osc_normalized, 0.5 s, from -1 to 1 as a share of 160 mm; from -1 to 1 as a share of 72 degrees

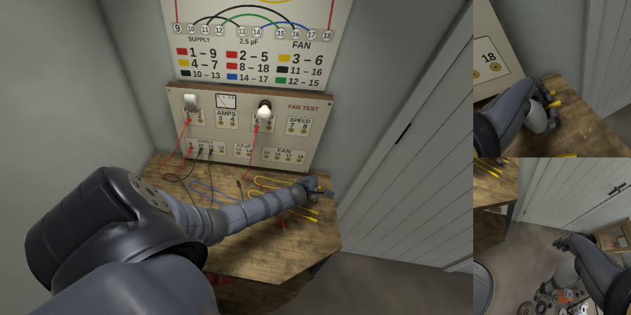R 361 -193 160, -14 -6 -99, 98 10 -14, 96, tips 15 -12 123, 21 106 124, 4 106 125, -13 107 122, -28 104 102. L 674 224 2, 39 -30 -87, -82 -55 -18, 7, tips 17 -31 106, 18 -62 108, 6 -43 74, -10 -40 66, -21 -39 60. Base. Head 49 46. Camera 103 60 728, 46 53 -72, 76 -65 0

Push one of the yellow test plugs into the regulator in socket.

[0.000, 0.000, 0.000, 0.000, 0.000, 0.000, -1.00, 0.000, 0.000, 0.000, 0.000, 0.000, 0.000, 0.000, 0.000, 0.000, 0.000, 0.000, 0.000, 0.000, 0.000, 0.000, -0.045, -0.035, -0.015, 0.000, 0.000, 0.000, 0.87, 0.000, 0.000, 0.000, 0.000, 0.000, 0.000, 0.000, 0.000, 0.000, 0.000, 0.000, 0.000, 0.000, 0.000, 0.000, 0.000, 0.000, 0.000, 0.000, 0.000]
